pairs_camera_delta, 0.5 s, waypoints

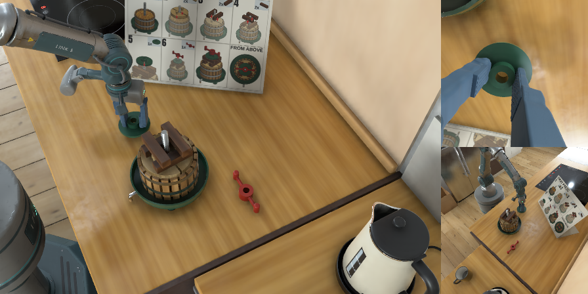R -256 -74 1415, -1 58 82, -99 -10 6, 35. Base. Camera 1166, 1 -58 -81

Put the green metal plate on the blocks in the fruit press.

position x=+53 y=-55 z=-177 rotation rx=-0.3 ry=+14.2 rz=+20.3 grip=-35 | base forward=+0 left=+0 turn_left=+0.0
